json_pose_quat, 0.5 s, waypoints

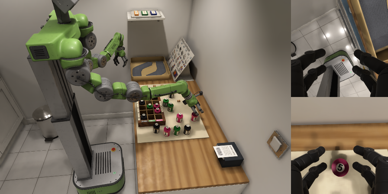R 801 -153 108, 58 -5 -81, -8 -100 0, 54, tips 18 -35 147, 18 35 147, -18 35 147, -18 -35 147. L 310 524 137, 0 -1 -100, 85 -52 0, 54, tips 18 35 147, 18 -35 146, -18 -35 146, -18 35 147. Base. Camera 277 -1020 992, 13 76 -63, 99 -17 0
{"right": {"position": [0.801, -0.153, 0.108], "rotation": [0.013, 0.951, -0.037, 0.307], "gripper": 0.054, "thumb": [0.018, -0.035, 0.147], "index": [0.018, 0.035, 0.147], "middle": [-0.018, 0.035, 0.147], "ring": [-0.018, -0.035, 0.147]}, "left": {"position": [0.310, 0.524, 0.137], "rotation": [0.002, 0.872, 0.489, -0.003], "gripper": 0.054, "thumb": [0.018, 0.035, 0.147], "index": [0.018, -0.035, 0.146], "middle": [-0.018, -0.035, 0.146], "ring": [-0.018, 0.035, 0.147]}, "base": [0.000, 0.000, 0.000]}

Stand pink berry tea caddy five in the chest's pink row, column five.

{"right": {"position": [0.798, -0.154, 0.097], "rotation": [0.013, 0.950, -0.036, 0.309], "gripper": 0.038, "thumb": [0.018, -0.025, 0.147], "index": [0.018, 0.025, 0.147], "middle": [-0.018, 0.024, 0.147], "ring": [-0.018, -0.024, 0.147]}, "left": {"position": [0.310, 0.525, 0.137], "thumb": [0.018, 0.034, 0.147], "middle": [-0.018, -0.035, 0.145], "ring": [-0.018, 0.034, 0.145]}, "base": [0.000, 0.000, 0.001]}
